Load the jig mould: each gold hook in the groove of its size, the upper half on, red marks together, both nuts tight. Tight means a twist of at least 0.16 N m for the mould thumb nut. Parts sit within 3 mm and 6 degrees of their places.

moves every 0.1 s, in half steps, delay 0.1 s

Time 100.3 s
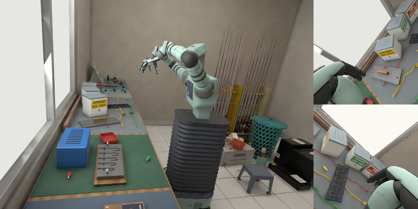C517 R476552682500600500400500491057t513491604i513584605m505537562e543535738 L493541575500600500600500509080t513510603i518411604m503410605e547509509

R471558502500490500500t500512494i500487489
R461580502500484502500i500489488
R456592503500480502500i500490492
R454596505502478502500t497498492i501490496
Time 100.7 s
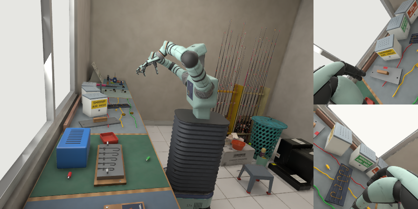C517 R467569682500600500402500480031t514509606i513567592m505537562e541543739 L493541575500600500600500509080t513510603i518411604m503410605e547509509

R453598503502476502500i501491499
R453598503500476500500t498499488i501489500
R453598503500478500500t499506492i500495500
R451600502500478502500t501510495i501495500
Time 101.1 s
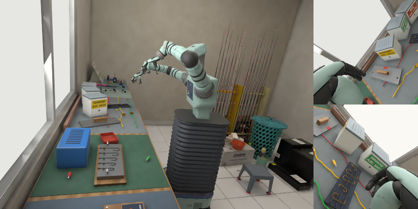C517 R456591683501600500407501463025t513509593i514556592m505537562e536555737 L493541575500600500600500509080t513510603i518411604m503410605e547509509

R451600502500476502500t501510497i500496500
R453598503500476502500t501510499
R454596503502480502500t501510500i500498500
R456594503502484502500t501506500
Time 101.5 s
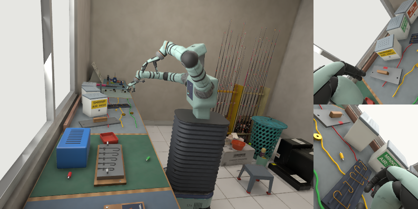C517 R445614685501600500415500448011t514521591i515553592m505537562e529570731 L493541575500600500600500509080t513510603i518411604m503410605e547509509

R469584502500490502500t500502498i501494497m500500499
R484570499500496502500t500498500i500499500m500500501
R494548499t500502500m500500501
R500528500
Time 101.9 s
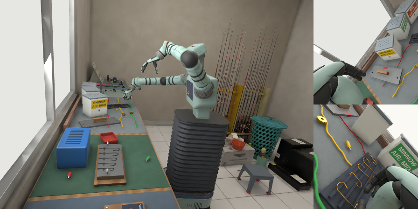C517 R440630685500600500417500444008t514523590i515551591m505536563e526579726 L492541575500600500600500509080t513510603i518411604m503410605e547509509

R502512498t501505498i501496498m500500499
Rt501510495i502490494m500500497
R502496498t500501500i500502500m500500499
Rm500500501
